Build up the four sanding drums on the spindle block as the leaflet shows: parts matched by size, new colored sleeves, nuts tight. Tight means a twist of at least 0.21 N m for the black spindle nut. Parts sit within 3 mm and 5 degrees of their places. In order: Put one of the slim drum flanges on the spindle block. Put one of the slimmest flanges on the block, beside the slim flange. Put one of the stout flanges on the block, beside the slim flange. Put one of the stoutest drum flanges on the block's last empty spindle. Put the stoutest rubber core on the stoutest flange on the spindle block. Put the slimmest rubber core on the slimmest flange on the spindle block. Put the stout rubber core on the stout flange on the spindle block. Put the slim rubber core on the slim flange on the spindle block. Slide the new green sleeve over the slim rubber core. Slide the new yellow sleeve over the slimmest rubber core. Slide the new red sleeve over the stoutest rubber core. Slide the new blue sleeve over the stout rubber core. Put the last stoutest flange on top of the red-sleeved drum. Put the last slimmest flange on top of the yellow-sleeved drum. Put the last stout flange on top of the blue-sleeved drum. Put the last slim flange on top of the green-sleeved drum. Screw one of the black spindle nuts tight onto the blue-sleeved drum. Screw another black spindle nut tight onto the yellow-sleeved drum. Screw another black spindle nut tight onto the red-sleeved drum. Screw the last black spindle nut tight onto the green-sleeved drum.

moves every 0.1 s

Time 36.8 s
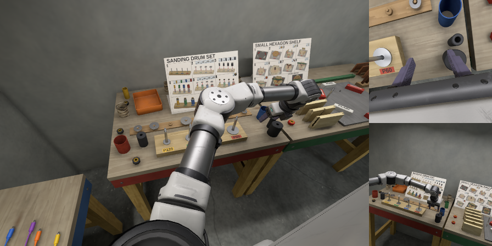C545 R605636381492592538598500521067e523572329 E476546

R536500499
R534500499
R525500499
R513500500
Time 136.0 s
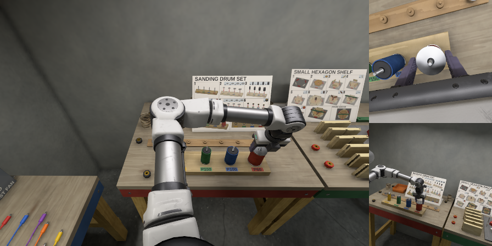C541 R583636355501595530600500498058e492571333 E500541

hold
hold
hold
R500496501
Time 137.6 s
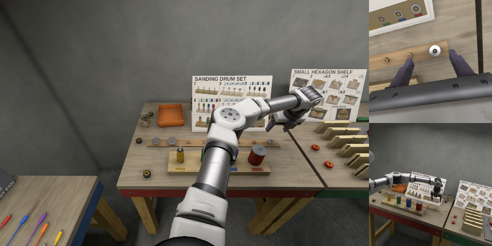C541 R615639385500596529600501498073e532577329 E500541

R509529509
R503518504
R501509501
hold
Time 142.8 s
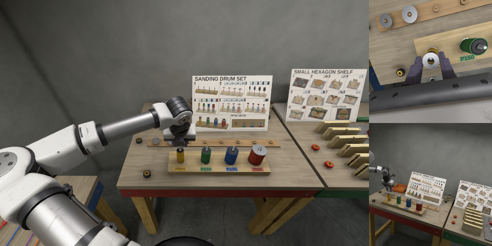C541 R500627357501595530600500498033e424570288 E500541

hold
hold
R500505502
R499509503
R499513502
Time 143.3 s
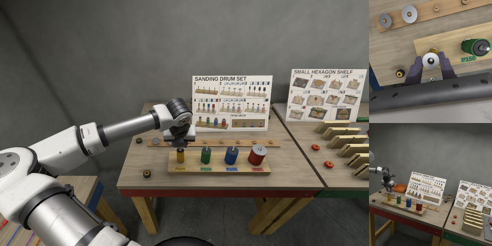C541 R500630357501595530600500498033e424571289 E500541

R499514501
R500514500
R500512500
hold
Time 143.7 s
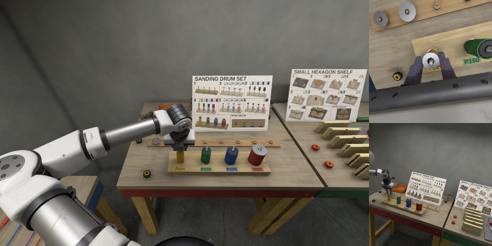C541 R500634357501595530600500498033e424574289 E500541

R500503500
hold
hold
hold
R499500500500500501533
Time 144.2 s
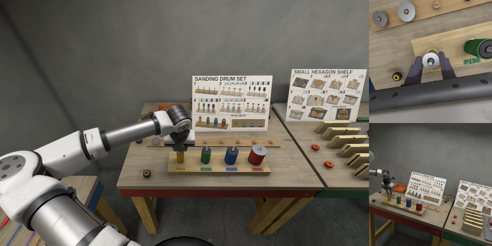C541 R500635357501595530600500498033e424574289 E500541

hold
hold
hold
hold
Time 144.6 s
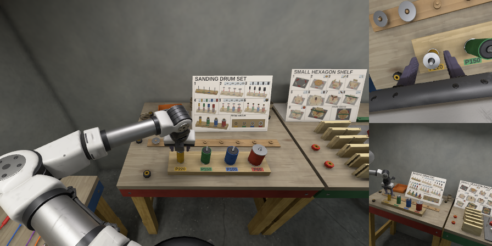C541 R500635357500595530600500498060e424574289 E500541

hold
hold
hold
R500496502
R499489505
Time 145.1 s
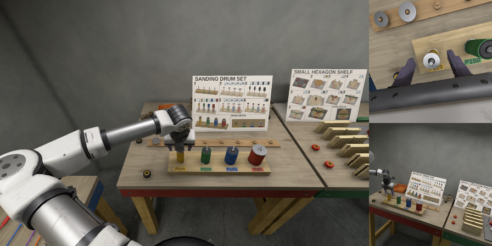C541 R500634358500595530600500498066e424573289 E500541

R494488516
R488496532
R484505546500500499500
R482510553
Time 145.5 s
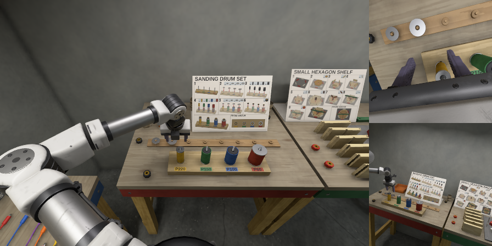C541 R495633371501596529600500498066e426573292 E500541

R481514553
R482520548
R487523536
R493523521
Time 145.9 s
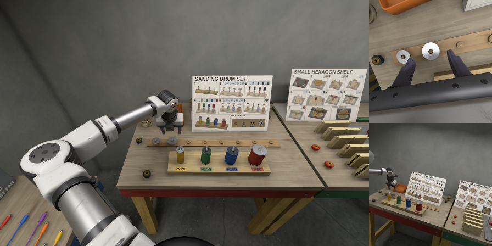C541 R490640387501596529600500498066e431578300 E500541

R497518508
hold
hold
hold
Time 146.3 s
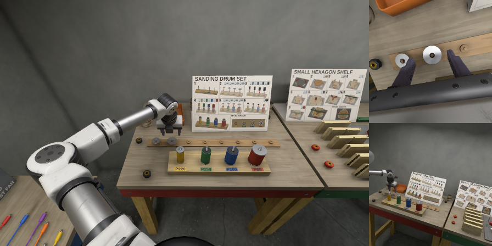C541 R489645389501596530600500498066e432581301 E500541

R500507500
R500515500
R501524501
R501528501
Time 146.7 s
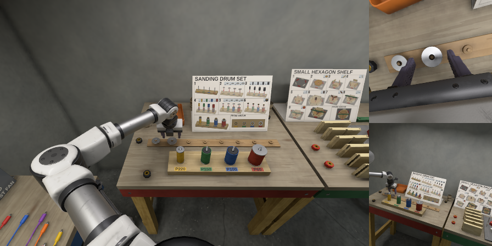C541 R489651390501595530600500498066e432583301 E500541

R500526500
R500518500
R500509500
hold
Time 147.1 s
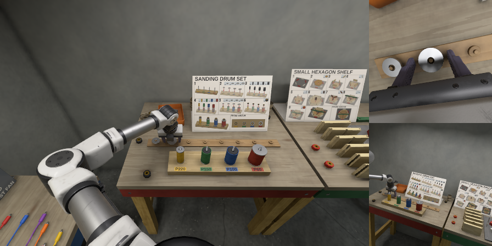C541 R489658389501596530600500498066e433587301 E500541

R500500500
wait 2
R500500500500500500460
R500500500500500500460
R500500500500500500460
hold
